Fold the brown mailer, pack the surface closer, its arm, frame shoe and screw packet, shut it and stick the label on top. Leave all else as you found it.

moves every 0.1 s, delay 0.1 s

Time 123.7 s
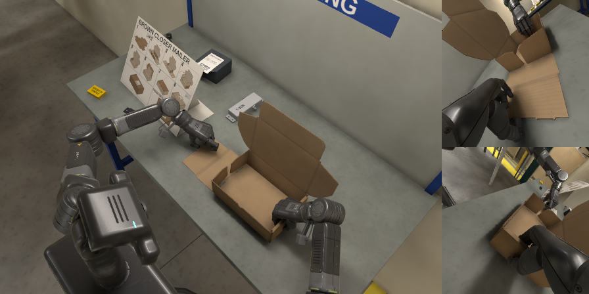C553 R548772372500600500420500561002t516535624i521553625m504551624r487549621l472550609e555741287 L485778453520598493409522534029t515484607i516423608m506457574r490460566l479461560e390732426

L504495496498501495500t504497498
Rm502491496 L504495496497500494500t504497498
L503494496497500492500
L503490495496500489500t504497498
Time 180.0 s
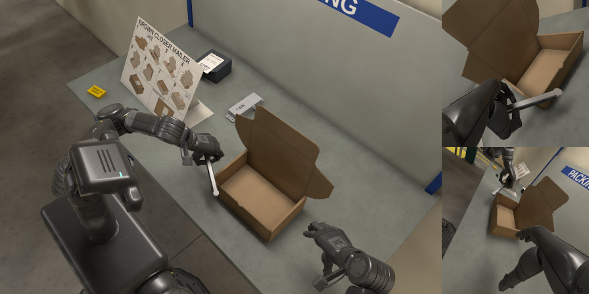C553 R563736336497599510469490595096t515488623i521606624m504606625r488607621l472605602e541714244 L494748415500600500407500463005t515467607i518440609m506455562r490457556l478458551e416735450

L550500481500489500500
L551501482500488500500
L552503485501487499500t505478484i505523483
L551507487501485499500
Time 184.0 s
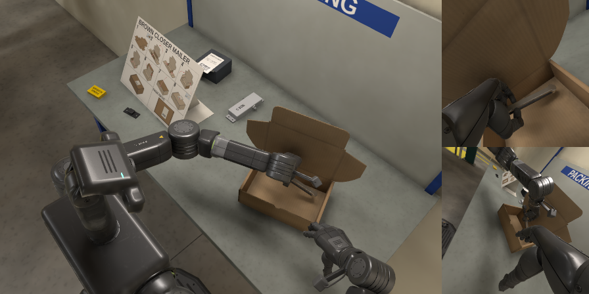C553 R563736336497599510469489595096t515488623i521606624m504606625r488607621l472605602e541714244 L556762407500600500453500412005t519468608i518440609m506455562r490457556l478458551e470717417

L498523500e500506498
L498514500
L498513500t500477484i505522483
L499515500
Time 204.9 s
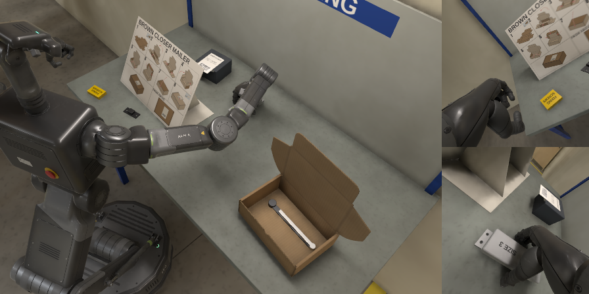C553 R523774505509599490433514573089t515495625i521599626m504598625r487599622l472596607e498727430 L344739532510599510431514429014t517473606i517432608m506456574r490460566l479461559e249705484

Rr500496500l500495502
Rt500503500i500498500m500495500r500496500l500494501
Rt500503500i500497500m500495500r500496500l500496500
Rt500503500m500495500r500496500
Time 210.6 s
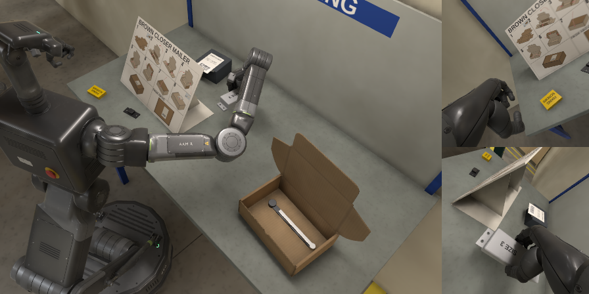C553 R513745487509599489443514581048t514516624i520579625m504579626r487591622l473584610e505718402 L344739532510599510431514429014t517473606i517432608m506456574r490460566l479461559e248704484

R471497451500512501500
R473497449500513501500
R477496447500515500500
R482496446499517500500e474448435
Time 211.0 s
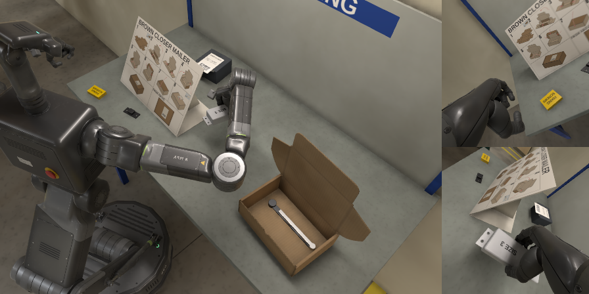C553 R501745467506599488458514590048t514516624i520579625m504579626r487591622l473584610e501705374 L344739532510599510431514429014t517473606i517432608m506456574r490460566l479461559e249704484

R488497448499519501500e467449442
R495497451500519501500e462455448
R501497454500520500500
R506496458500520500500
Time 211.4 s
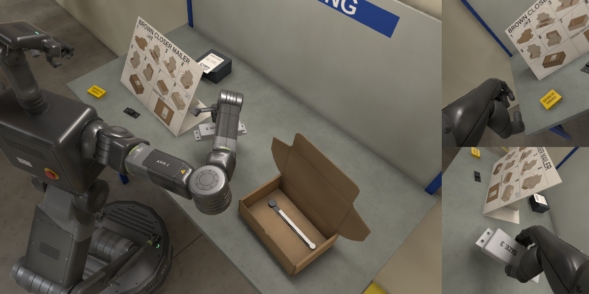C553 R497745446503599486483514598048t514516624i520579625m504579626r487591622l473584610e486686352 L344739532510599510431514429014t517473606i517432608m506456574r490460566l479461559e248704484

R508497460500520500500
R509497462500519500500
R509497462499519500500
R510497462499520500500
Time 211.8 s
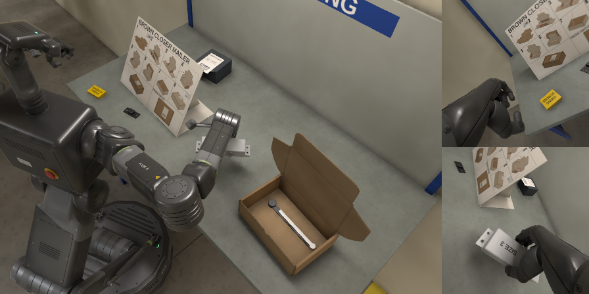C553 R500745429498599487511513598048t514516624i520579625m504579626r487591622l473584610e470677340 L344739532510599510431514429014t517473606i517432608m506456574r490460566l479461559e249704484

R511497462500520500500
R511497461500519500500
R514497460499519500500
R520497459499519499500
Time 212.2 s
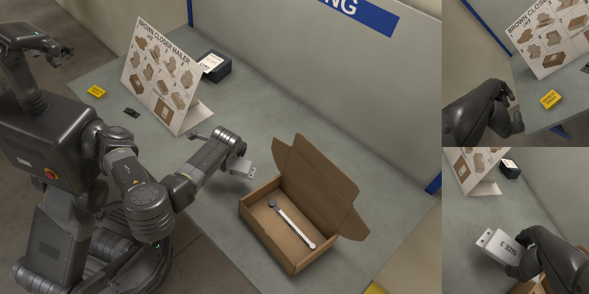C553 R505745412494599488538513591048t514516624i520579625m504579626r487591622l473584610e456673334 L344739532510599510431514429014t517473606i517432608m506456574r490460566l479461559e249704484

R527497459499518499500
R533496458499518500500
R538496461499516500500
R541497463499514500500
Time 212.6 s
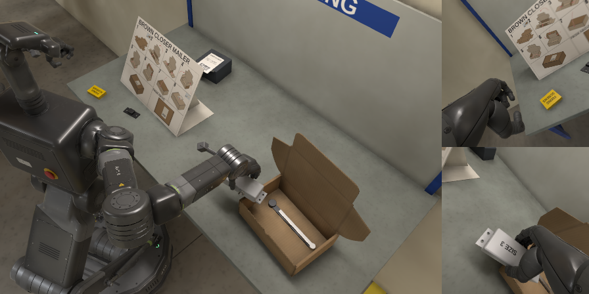C553 R516745394491599489561514578048t514516624i520579625m504579626r487591622l473584610e451673331 L344739532510599510431514429014t517473606i517432608m506456574r490460566l479461559e249704484

R542497465500513499500
R543496466500512499500
R543496466499512499500
R543496466499512499500
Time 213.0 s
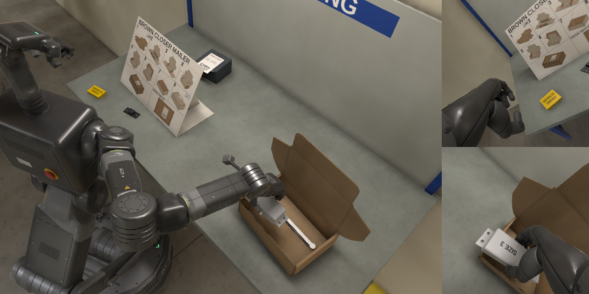C553 R534745379489599492574514565048t514516624i520579625m504579626r487591622l473584610e456677332 L344739532510599510431514429014t517473606i517432608m506456574r490460566l479461559e249704484

R531496475499509500500
R515496489
R502496500499501499500
Rt503542485i501475494r499493500
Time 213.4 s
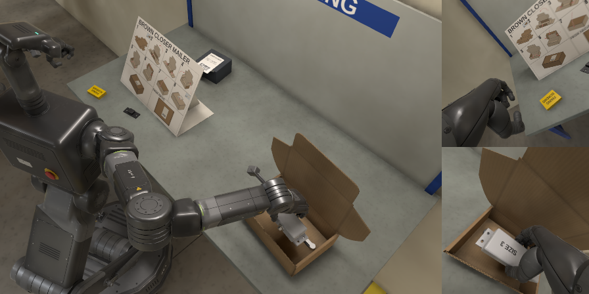C553 R545745369488599493581514557048t514516624i520579625m504579626r487591622l473584610e460679333 L344738532510599510431514429014t517473606i517432608m506456574r490460566l479461559e249704484

hold
hold
hold
R501497502
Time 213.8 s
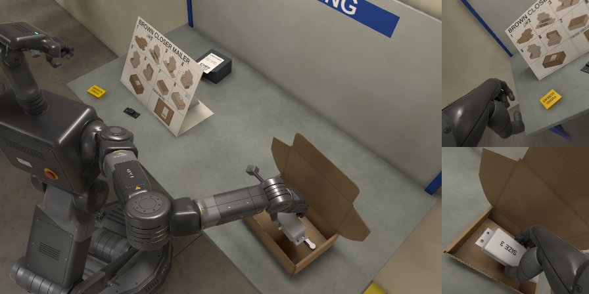C553 R544745370489599492581514557048t515516624i521579625m504579626r487591622l473584610e460679333 L344739532510599510431514429014t517473606i517432608m506456574r490460566l479461559e249704484

R501497504
hold
hold
hold
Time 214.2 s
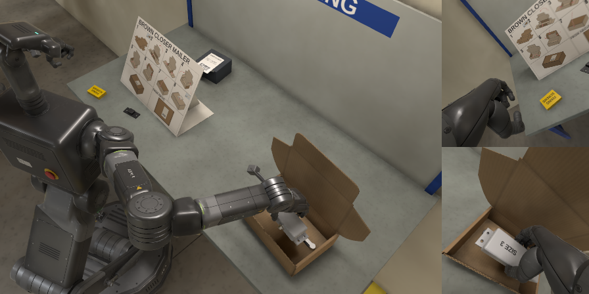C553 R545745370489599492581514557048t515516624i521579625m504579626r487591622l473584610e461679333 L344739532510599510431514429014t517473606i517432608m506456574r490460566l479461559e249704484

R499513501e503502501
R499529502e506508501
R499538502e509512501
R500537502e508513500
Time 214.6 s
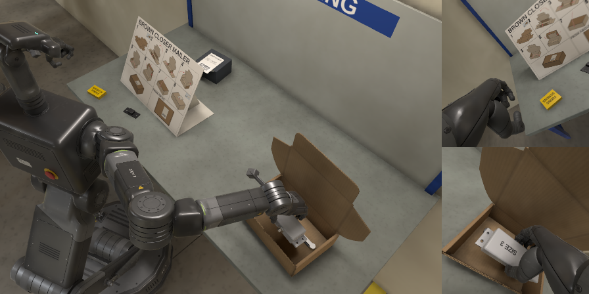C553 R545754370488599492581514557048t515516624i522579625m504579626r487591622l473584610e463682334 L344739532510599510431514429014t517473606i517432608m506456574r490460566l479461559e249705484

R499537501e509513501
R498535502e510513502
R499525501e507510501
R499513502e505506501
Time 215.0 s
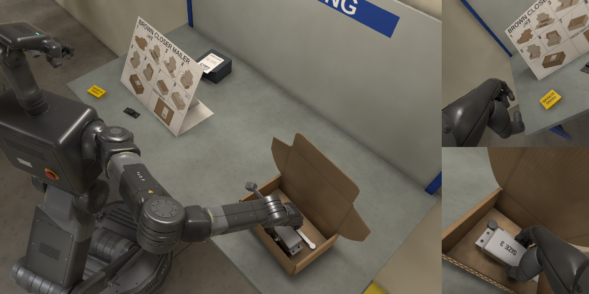C553 R545771370488599492581514557048t515516624i522579625m504579626r487591622l473584610e466687334 L344738532510599510431514429014t517473606i517432608m506456574r490460566l479461559e249704484

R500503501e503503501
R499501502t502543485i499476494r500493501e502502501
Re502501501
hold
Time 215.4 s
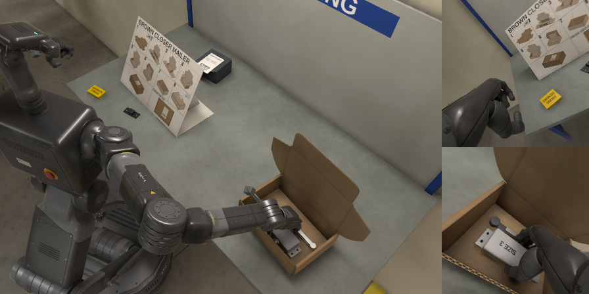C553 R545772370490599492581513557048t516515624i521579625m504579625r487590621l473584610e466687334 L344739532510599510431514429014t517473606i517432608m506456574r490460566l479461559e249704484

hold
R499502502t500523495i500487498m500492498r500497500
Rt499500500i501500500m500500501r500501500
Rt500499500i500501500m500501500l500501500
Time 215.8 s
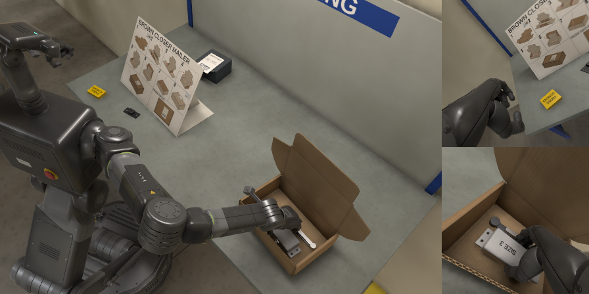C553 R544773370490599492581512557050t516514624i521579625m504579625r487589621l473584610e466687334 L344739532510599510431514429014t517473606i517432608m506456574r490460566l479461559e249704484

Rt500499500i500502500m500502500r500503500l500502500
Rt500499500i500502500m500503500r500504500l500503500
Ri500503500m500503500r500505500l500503500
Rt499492499i500508500m500508500r501509500l501505499
R500501501i500508500m500508500r501515500l500507498
